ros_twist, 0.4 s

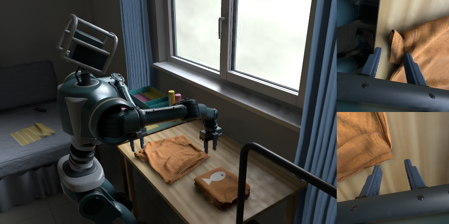R 586 -120 803, 1 0 -100, 100 0 1, 44. L 270 113 810, 0 -1 -100, 100 0 0, 44. Base. Camera -272 -1196 1674, 45 79 -42, 86 -52 -5

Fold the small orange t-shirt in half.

right_twist: {linear: {x: -0.008, y: 0.008, z: -0.063}, angular: {x: 0.00, y: 0.00, z: 0.00}}
right_gripper: {position: 0.044}
left_twist: {linear: {x: -0.011, y: -0.001, z: -0.080}, angular: {x: 0.00, y: 0.00, z: 0.00}}
left_gripper: {position: 0.044}
cmd_vel: {linear: {x: 0.000, y: 0.000}, angular: {z: 0.000}}
